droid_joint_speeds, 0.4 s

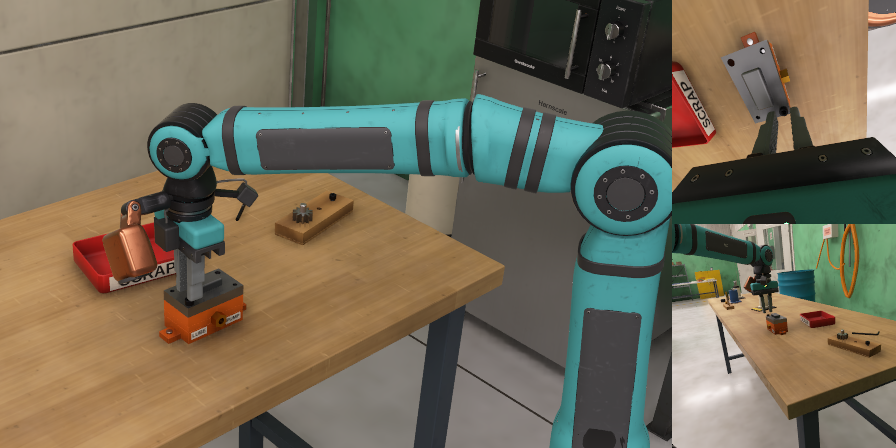R joints -10 0 101 0 79 -54, 643 99 92, 0 0 -100, -90 45 0, 19. Camera 3 1091 850, 34 -81 -48, -90 -42 6

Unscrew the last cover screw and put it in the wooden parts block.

[0.00, 0.00, 0.02, -0.01, -0.02, 0.00, 0.83]
